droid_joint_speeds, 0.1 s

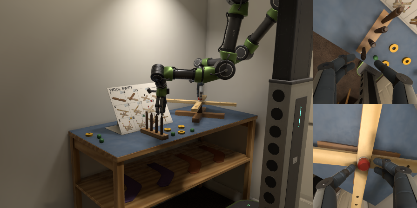R joints -9 30 50 27 -103 52, 588 -95 952, 6 -6 -100, 75 -66 8, 41, tips 0 -30 145, 12 28 146, -12 28 146. L joints 46 2 91 39 -102 80, 390 444 959, 0 -1 -100, 51 -86 0, 43, tips 0 31 146, 12 -30 147, -12 -30 146. Torso joints 838. Base. Camera -817 1487 1351, 75 -62 -21, -64 -77 0

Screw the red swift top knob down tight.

[0.00, 0.00, 0.04, 0.01, -0.04, 0.02, 0.59, 0.000, 0.011, 0.011, 0.000, 0.000, 0.000, 0.000, -0.001, 0.012, 0.00, 0.00, 0.00, 0.00, 0.00, 0.00, 0.66, 0.000, 0.000, 0.000, 0.000, 0.000, 0.000, 0.000, 0.000, 0.000, 0.000, 0.000, 0.000, 0.00]
